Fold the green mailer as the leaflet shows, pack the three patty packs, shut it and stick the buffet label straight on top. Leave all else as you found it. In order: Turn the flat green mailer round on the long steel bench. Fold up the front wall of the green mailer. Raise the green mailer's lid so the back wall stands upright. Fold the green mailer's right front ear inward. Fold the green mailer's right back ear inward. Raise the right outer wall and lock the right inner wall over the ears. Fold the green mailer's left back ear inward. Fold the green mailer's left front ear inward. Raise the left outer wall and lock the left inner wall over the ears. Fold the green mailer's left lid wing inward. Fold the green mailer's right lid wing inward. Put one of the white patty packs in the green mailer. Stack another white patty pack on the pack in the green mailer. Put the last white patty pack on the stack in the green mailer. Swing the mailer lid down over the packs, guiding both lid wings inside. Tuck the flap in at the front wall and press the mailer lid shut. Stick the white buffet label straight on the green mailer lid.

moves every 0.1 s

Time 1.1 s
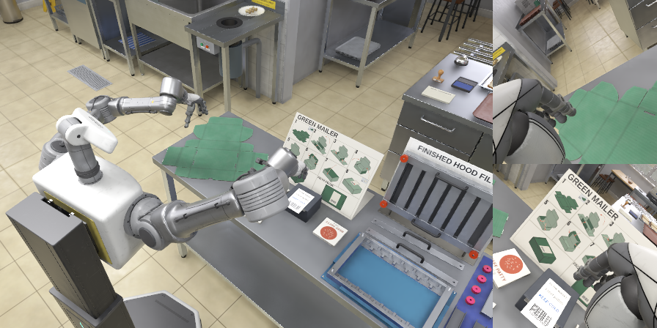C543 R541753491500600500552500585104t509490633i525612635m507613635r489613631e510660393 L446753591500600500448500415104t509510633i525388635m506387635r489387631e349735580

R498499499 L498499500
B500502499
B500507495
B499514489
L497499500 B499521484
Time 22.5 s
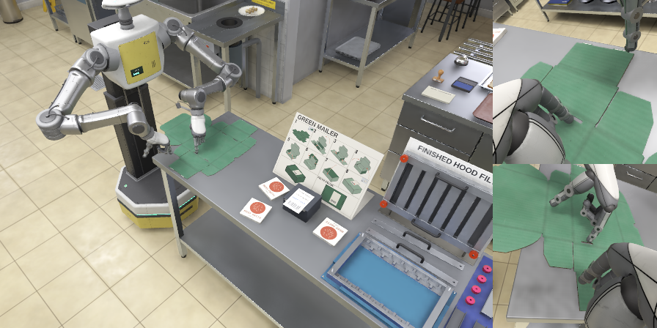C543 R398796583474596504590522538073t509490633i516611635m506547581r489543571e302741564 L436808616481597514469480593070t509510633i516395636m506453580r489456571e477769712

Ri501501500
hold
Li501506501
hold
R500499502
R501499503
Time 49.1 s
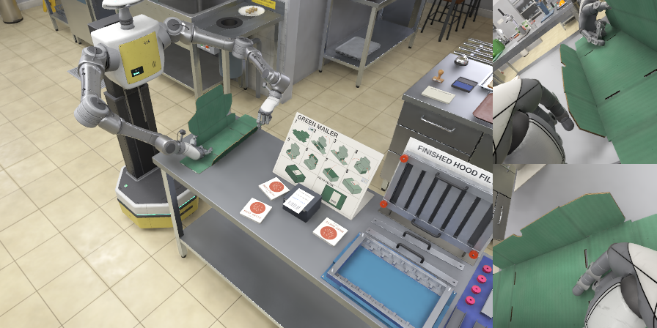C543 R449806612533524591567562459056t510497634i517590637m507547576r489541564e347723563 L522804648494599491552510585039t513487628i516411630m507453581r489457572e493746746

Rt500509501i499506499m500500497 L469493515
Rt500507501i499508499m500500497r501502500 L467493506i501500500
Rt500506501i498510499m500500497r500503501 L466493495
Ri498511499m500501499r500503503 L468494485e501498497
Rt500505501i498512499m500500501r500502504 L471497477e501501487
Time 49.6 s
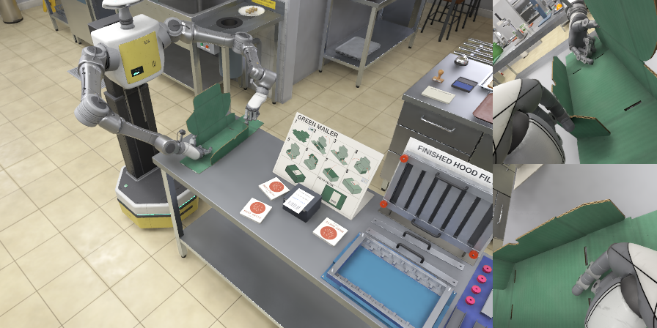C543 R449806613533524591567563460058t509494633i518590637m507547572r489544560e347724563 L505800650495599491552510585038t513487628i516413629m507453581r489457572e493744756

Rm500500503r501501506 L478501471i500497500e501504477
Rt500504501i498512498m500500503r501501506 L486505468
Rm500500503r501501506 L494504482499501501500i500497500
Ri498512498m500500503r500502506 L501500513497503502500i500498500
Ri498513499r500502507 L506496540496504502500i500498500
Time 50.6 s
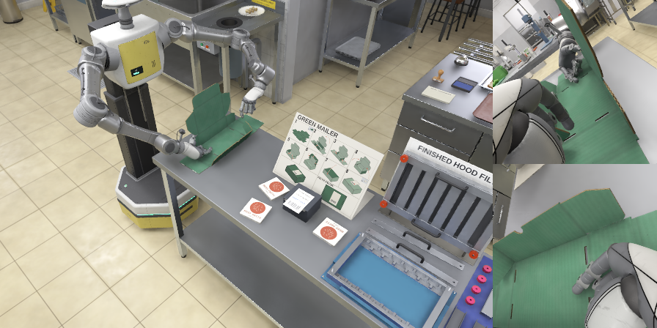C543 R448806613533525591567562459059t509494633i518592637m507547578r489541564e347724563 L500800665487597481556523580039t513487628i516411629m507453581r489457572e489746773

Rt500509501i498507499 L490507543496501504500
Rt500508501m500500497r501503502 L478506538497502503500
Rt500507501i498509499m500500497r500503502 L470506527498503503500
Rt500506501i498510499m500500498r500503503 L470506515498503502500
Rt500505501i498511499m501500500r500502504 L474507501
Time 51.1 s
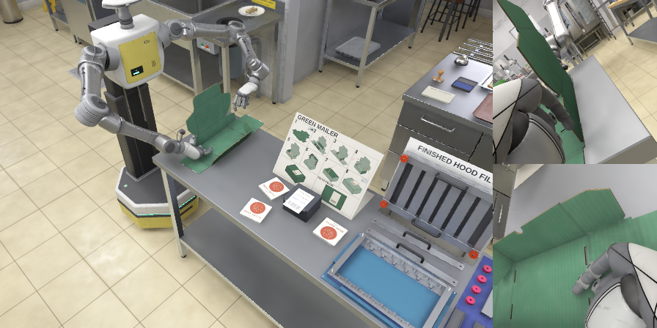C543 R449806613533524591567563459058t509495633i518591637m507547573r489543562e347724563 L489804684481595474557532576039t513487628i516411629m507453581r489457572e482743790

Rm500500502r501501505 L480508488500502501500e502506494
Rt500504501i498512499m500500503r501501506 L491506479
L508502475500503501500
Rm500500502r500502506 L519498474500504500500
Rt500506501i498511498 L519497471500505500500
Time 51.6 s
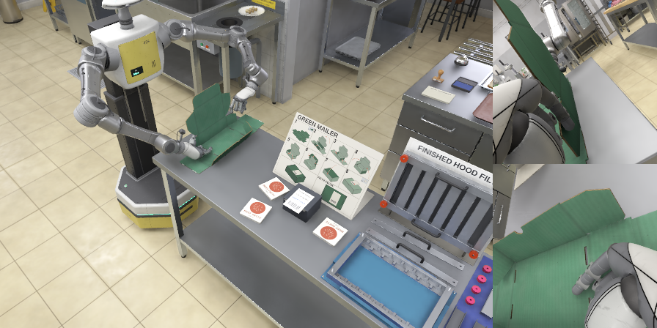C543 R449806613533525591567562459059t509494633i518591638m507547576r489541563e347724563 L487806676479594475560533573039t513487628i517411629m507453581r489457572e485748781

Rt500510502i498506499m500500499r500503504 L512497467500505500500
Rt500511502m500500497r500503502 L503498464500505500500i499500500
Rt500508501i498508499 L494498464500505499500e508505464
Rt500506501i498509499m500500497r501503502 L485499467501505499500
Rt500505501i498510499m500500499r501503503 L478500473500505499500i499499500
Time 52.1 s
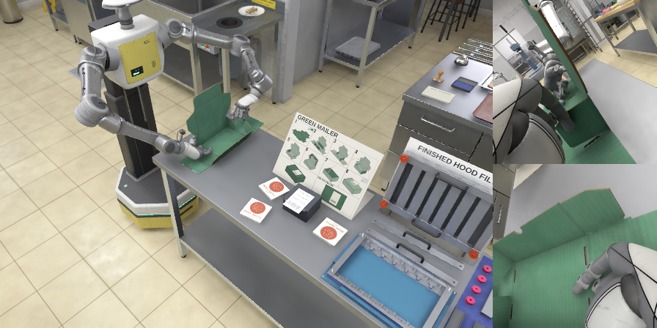C543 R449806613533524591566563459058t510495633i518591637m507547574r489542562e347724563 L489804657477595477567533566038t513487628i516412629m507453581r489457572e489753763

Ri498511499m500500501r501502504 L473502481500505500500
Rt500505501i498512499m500500502r500502505 L484501492500501500500
Rt500505501m500500503r500501506 L508498506501493499500i500498500
Rr500502506 L529495518502487498500
Rt500506501i498511498m500500502r501502506 L536494522502484498500i501499500
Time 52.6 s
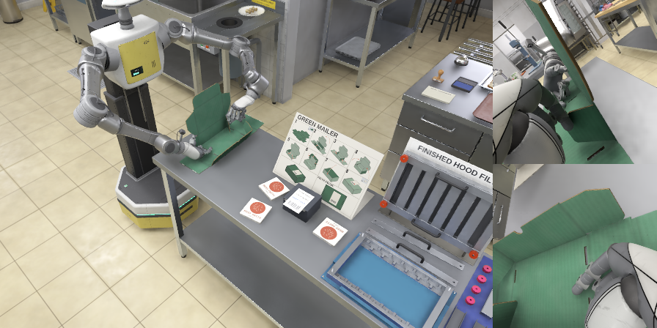C543 R449806613533524591567562459059t509494633i518591638m507547576r488541563e347724563 L487804656479595478564531570039t513487628i515411629m507453581r489457572e489752764

Rt500509502i498508499m500500499r501503505 L530496517501487499500i501500500e499487521
Rt500509502i498507499m500500497r501503503 L516498508500493499500
R496514501t500508501i498508499r500503502 Li500501500
Rt500506501i498510499 L500500499
Rr500502504
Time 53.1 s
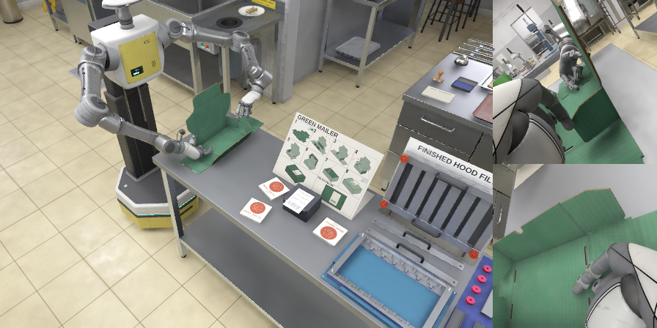C543 R449806613533524591567563459058t509494633i518591637m507547574r489543562e347724563 L495802660483596476556529578039t513487628i516411629m507453581r489457572e489749770

Rt500505501i498511499m500500501
Rm500500502r501502505
Rt500504501i498512498m500500503r501502506 L501501500
hold
Rm500500502r501502506
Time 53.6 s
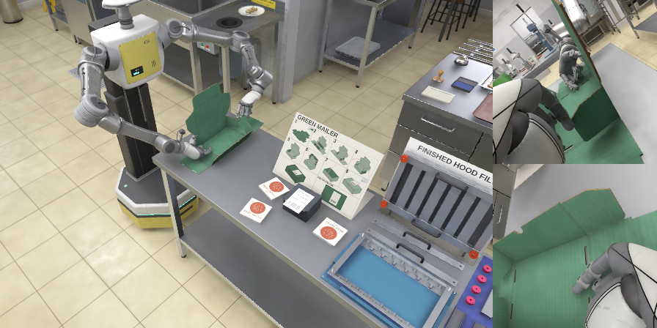C543 R449806613533525591567562459060t509494633i518591637m507547576r489541563e347724563 L496803661483596476556529578039t513487628i516411629m507453581r489457572e489749770

Rr500502506
Ri498512499m500500501r500502506
Rm500500501r500503506 L501500500501499500500t500499499i500501499
L508500503503496499500t501495495i500505495
L517500506505493498500
Rt501507501i498509499 L523501508506492497500i500504496
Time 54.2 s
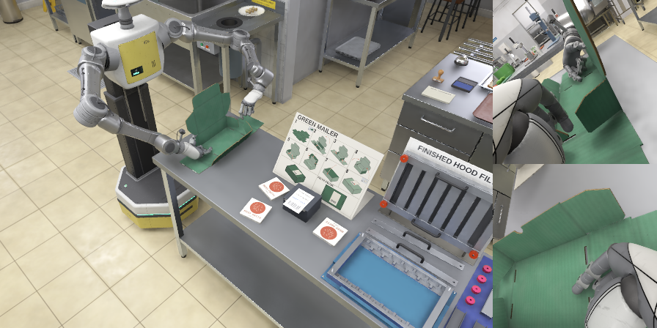C543 R448806613533525591567562459059t509494633i518592637m507547578r489541564e347724563 L500803663486597479551525583032t514482624i516416625m507453581r489457572e489747771

Rt500509501i498507499m500500498r501503504 L524502509506491497500t500498498
Rt500510501i498506499m500500497r501503502 L523503509506491496500t500498502i501504499m500500499r500500499
Rt500508501i498507499m500500497 L521506508506492496500t499502502i500500499r500500499
Rt500506501i498509499m500500497r500503502 L515513504504494497500t500499499r500499500
Rt500505501i498510499 L509521502r500500501
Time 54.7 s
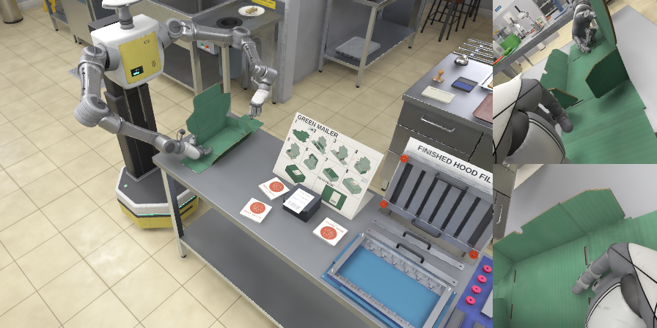C543 R449806613533525591567563459058t510495633i518591637m507547574r489542562e347724563 L511807667494599487540514590030t514482623i516418623m507453580r489456571e490744772

Rt500504501i498511499m500501500r500502504 L503522500501499499500m500500501
Rt500504501m500500502r501502505 L500518499
Rt500504501i498512498r501502506 L499511497i500500501
Rm500499502 L497505496
Rt500504501m500500502r500502506 L495501495
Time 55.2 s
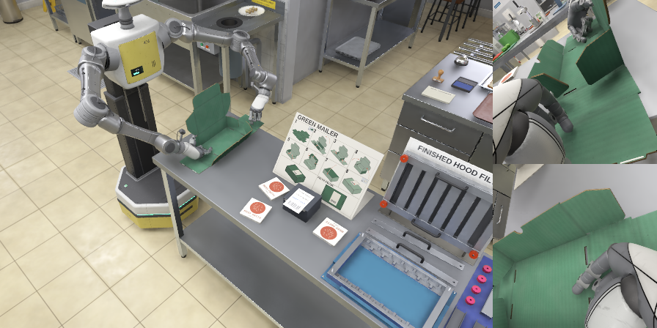C543 R449806613533525591567562459059t509494633i518591637m507547576r489541563e347724563 L511813666494599487540514591030t515481622i516417624m507453581r489457572e489748770

Ri498512499r500502506 L495499495e502497496
Rm500500502r500502507 L496497495
L497494495
L497491495502499499500t501495500
L496489494505499498500
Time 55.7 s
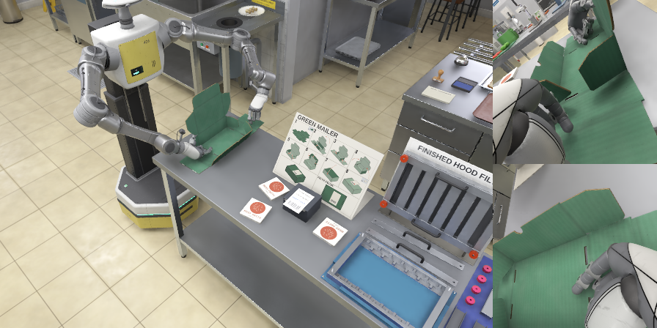C543 R448806613533525591566562459059t509494633i519591637m507547578r489540564e347724563 L509811665496599490540511591035t514486623i516418624m507453581r489457572e490746770

Rt501505501i498511498 L494488492509500497500t501492499
Rm500500499r501504505 L493487489513500495500t502490499
Rt501507502i498510499m500500498r501504504 L491487487513500494500t502488498
Rt501506501 L489487485511500495500t502487498
Rt501505501i498511499 L487488484508500497500t503486498
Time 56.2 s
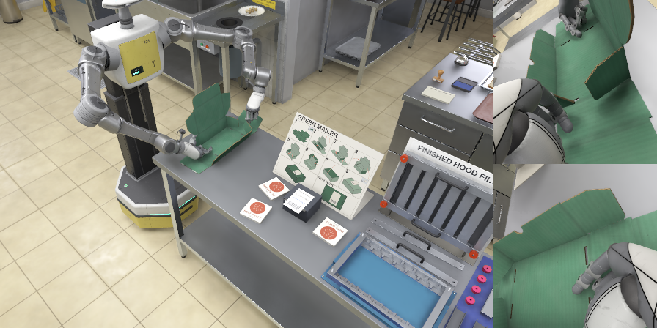C543 R448806613533525591567562459059t509494633i518591637m507547577r489541563e347724563 L507804661504599509540490591037t513489623i516418624m507453581r489457572e493740762

Rt501506501i498510499 L487490484505500498500t503484497
Rr500503504 L487492484501499500500t503481497
Rm500500499 L487494484498499502500t502486500
Rt500506501 L493495490496496504500t501489502i501504499m500500498r500500498
Rt500507502i498508499r500503504 L501497497495492506500t501491501i501506498m500500496r500500497
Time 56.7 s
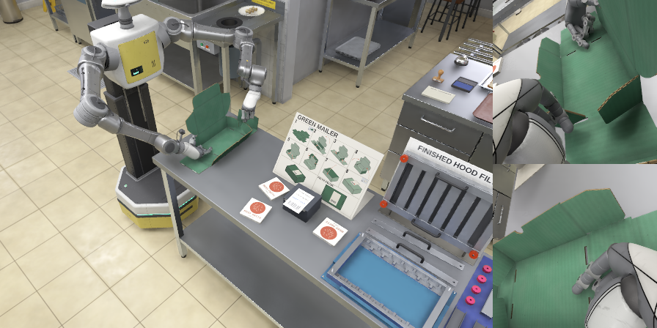C543 R448806613533524591567562459059t510495633i518592638m507547576r489542563e347724563 L502799656503599510538489592031t514483622i517418624m507453580r489457571e494738757

Rm500500499r501503503 L509498505495488507500t501492500i501506498r500500497
Rt500508501m500500498 L514498509494486509500m500500497r500500497
Rt501512501i498504499m500501497r501503502 L516497511494484509500t500502500i499495502m500500503r500500502
Rt501517502i499499500m500500497r500503501 L514497511495485509500t499505500i499494502r500500503
Rt500514502i498501500m500500497r500502500 L508498507497491505500i499495501
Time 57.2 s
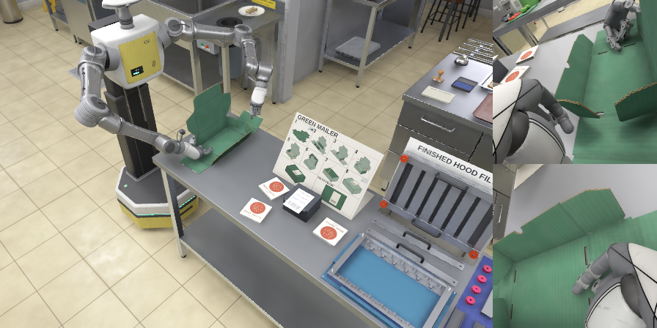C543 R449806613533524591566563459056t510496633i518590637m507547572r489544561e347724563 L509797660486599499513502599028t515480622i517419624m507453580r489457571e492738766

Rt500510502i498505500m500500497r500502500 L503499502499497502500
Rt500507501i498508499m500501498
Rt500506501i498510499m500501500r501501503 L499500499
R499500500500500500500t500506501m500500502r501501504 L499500500
Rm500500503r501501505 L500500500
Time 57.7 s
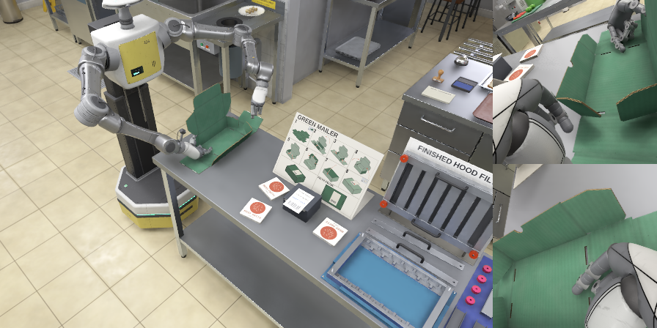C543 R449806613532525591566563459058t510496633i518591638m507548571r489544561e347723563 L509797660486599499512503599029t515481622i516418623m507453580r489457571e492738767

Rt500506501r500500504 L500499500
hold
hold
R497504501 L498500500500501499500
R494509502504501501500t499503500i498504499 L493501496501506496500
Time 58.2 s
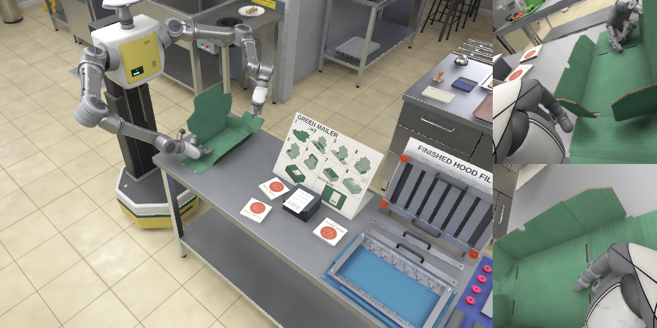C543 R449805613533524591567562459056t510500634i518595637m507548573r489544564e347724563 L509797660487599499514503599029t515481622i516418623m507453580r489457571e492738768

R490514503505502502500i498503499r500501500 L488501493502509495500
R490515503t499503500m500500499 L495500498501502499500
Rt500502500i498505499 L505499505498493504500
R493514502504501502500t500502501i498507499m500499501r501501503 L508499506498492505500
Rt500501501i498508499m500499502r501501504 L503500502499496502500
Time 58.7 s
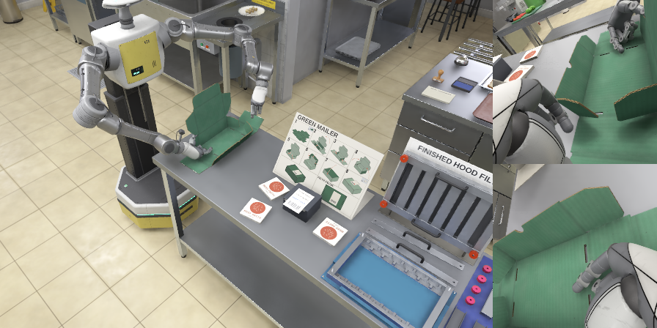C543 R448806613534523591567563460057t510497634i519594637m507547573r488543562e345725563 L509797661485599498512503599029t515481622i516418623m507453580r489457571e492738768

Ri497508499m500499503r501501505 L500500499
Rt500502500i497509499m500500503r501501505
Rt500505500i497506499
Rt500508501i497502500m500500499r501502503
Rt500509501i498501499m500500497r501503500
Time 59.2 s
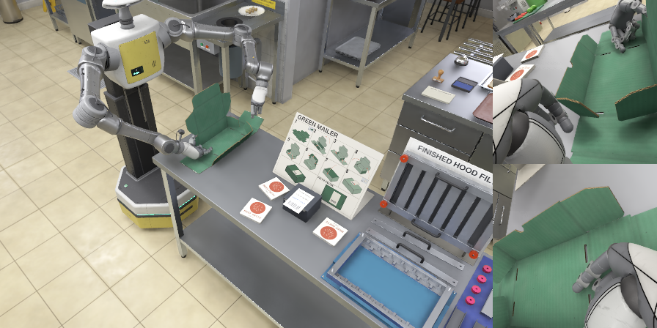C543 R448806613534523591567562459056t510498634i519594637m507547575r488542563e345725563 L509797661486599498512503599029t515481622i516418623m507453580r489457571e492738768

Rt500506501i498503499r501502500 L499499498
Rt500504501i498505499m500500497r501502500 L498499498
Rt500503501i498507500m500501499r501502502
Rt500503501i497508499m500500501r501501504
Rt500503501i497509499m500500502r501501505
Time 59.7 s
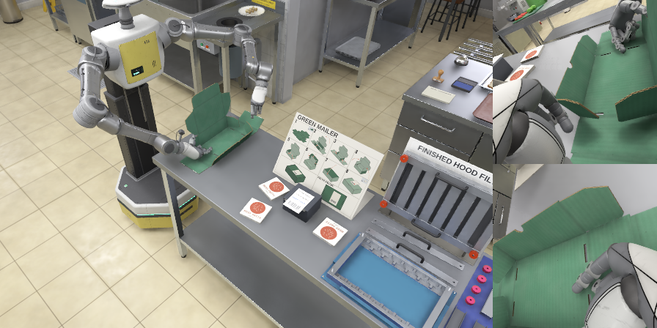C543 R448806613534523591567563460058t510496634i519593638m507547573r488544562e346725563 L508797660486599498512503599029t515481622i516418623m507453580r489457571e492738768

Rt500504501i497508499m500500503 L500500499500500501500
Rt500509501i497503499m500500501 L506502500498496505500
Rt501514501i498497499m500500498r501502501 L512504502496490509500
Rt500518501i498492500m500500497r501502500 L516506503496487512500
Rt500514501i498497500m500500497r501502500 L517506503496487512500
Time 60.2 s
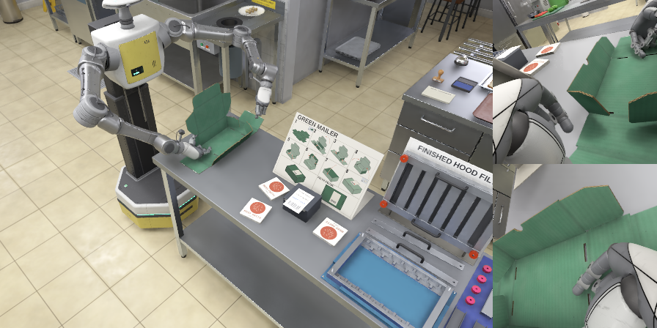C543 R448806613533523591566563460053t510500634i517590637m507547573r488543562e346724563 L512798661476597492500508600029t515481622i516418623m507453580r489457571e491741769

Rt500508501i499504500m500500497r501502500 L517506503495487513500
Rt499498500i499515498m500500507r501500508 L517506504495487513500
Ri499517498m500500507r501499511 L516507504495486512500
Rt500499500i499520497m500500507r501500512 L511505503496490508500
Ri498521497m500500503r501503511 L504503501
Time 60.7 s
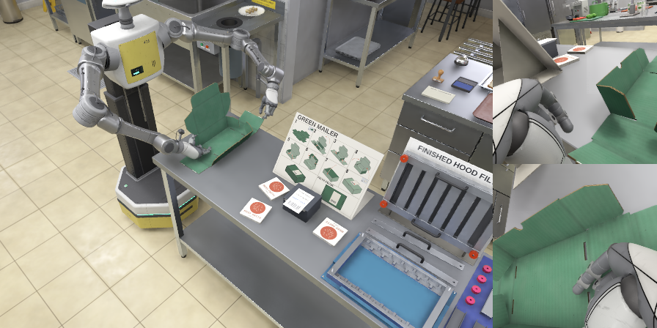C543 R447806613533523591566563460056t510497634i518592637m507547578r489539565e346724563 L520801663459588477476514596029t515481622i516418623m507453580r489457571e489746771

R496514500t500501500i498522496m500500502r501504510
Ri497523495r501505510
R500501499500500500500i497524494
Ri497526493r500507510
R500503499i496524493r500507507
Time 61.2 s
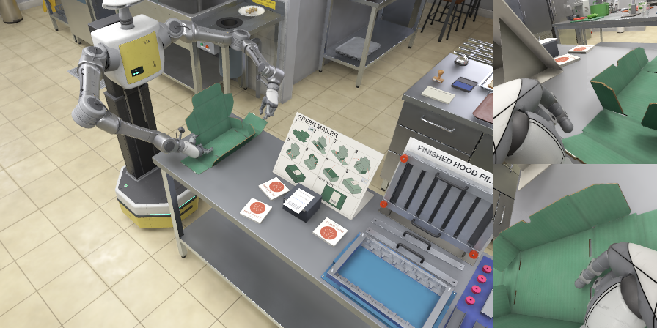C543 R448805613533526591568561459054t511504635i518602636m507547580r490541573e344724563 L520802663459588476475514596029t515481622i516418623m507453580r489457571e489747771

Rt499493498i495520493r499507506
Rt499491498
R496507500t498488498
R495512500506502504500t498485497i495516494r500505504 L497498499501502498500
R493518500508503506500t498484497i494515495 L494497498502505496500
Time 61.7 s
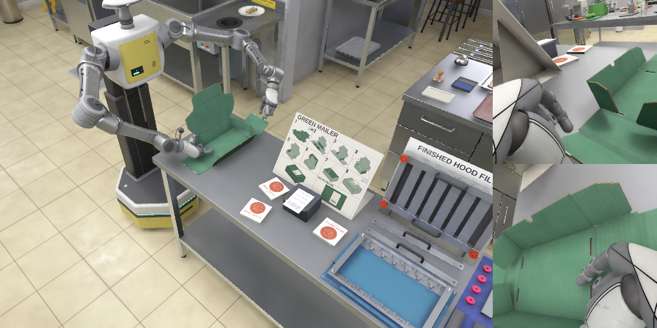C543 R448804613533524591568561460055t511506635i518606634m507547580r489544573e344725563 L519801663461589478478514596029t515481622i516418623m507453580r489457571e489746771

R492520500508503506500t498483497r500504503 L499499500501500500500
R491520501t498483497i493515495 L507505502498492507500
Rt498483496i492516494 L511509503495487510500
Ri491516494 L510511503493486511500
Ri491516494 L508511503493486511500
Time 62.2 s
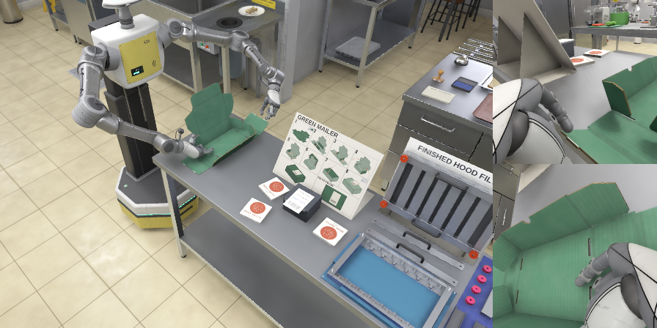C543 R448804613534523591568561459064t510495633i519604635m507547580r488543571e344725563 L523804664454581465461517590029t515481622i516418623m507453580r489457571e488749773

Ri490515494 L507511503493486510500
L506512503493486510500
Rt499493498i489515495 L505512502493486510500
Rt499495498i488515494r501504505 L501513498493489510500
Rt500497498i488515494 L497514493494492510500
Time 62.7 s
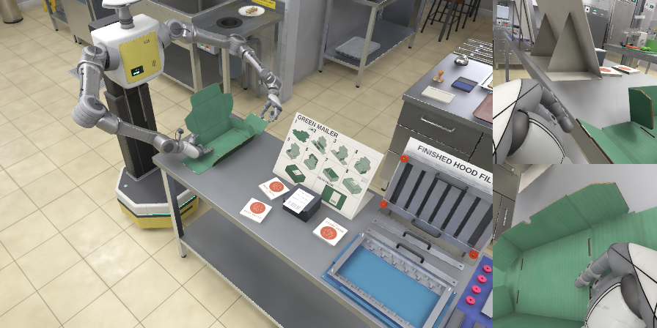C543 R448804613534523591568561459064t510495633i518603637m507547580r488543572e344725563 L525810664450567445439518577029t515481622i516418623m507453580r489457571e483757777

Rt499496498i487515493r502504505 L491510487496496507500
Ri487516492 L487504483e501503494
Rt499494498i487516491 L484500481e503497494
Rt499494498i487516491r501505504 L485499482e504496494
Rt499493498i487516490 L486498483e504497493
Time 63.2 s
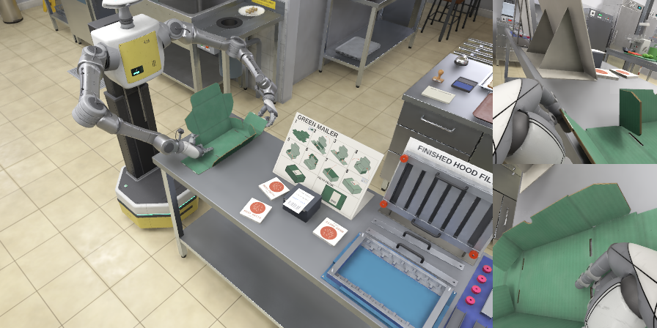C543 R448804613534523591568561460063t510495632i517602637m507547580r489543572e345724563 L519812657449563442436517575029t515481622i516418623m507453580r489457571e483760774

Ri487516489 L488496485e504496495
Ri488513490r501504505 L489494487e504493496
Rt499493498i488513490 L490493488500500499500e505491496
R491520502i488513490 L491491488501500498500
Ri488513490 L491490489502500498500i500499501
